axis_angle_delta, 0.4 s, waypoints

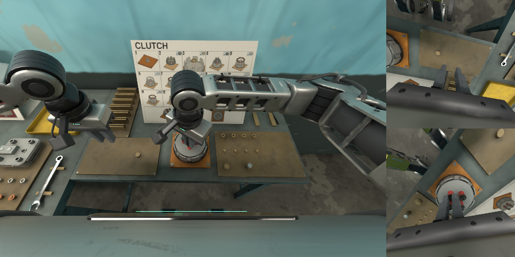R 312 11 93, 0 0 -100, 56 83 0, 9. L 306 250 133, 0 0 -100, 1 100 0, 22. Base. Head 0 57. Camera 110 0 489, 54 0 -84, 0 -100 0

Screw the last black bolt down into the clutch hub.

right position: 0.0 0.0 0.0; rotation: 0.00 0.00 -1.00 29.7; gripper: 2.4
left position: 0.0 0.0 0.0; rotation: 0.93 0.34 0.14 0.2
base: 0.0 0.0 0.0
head: 0.1 -0.1
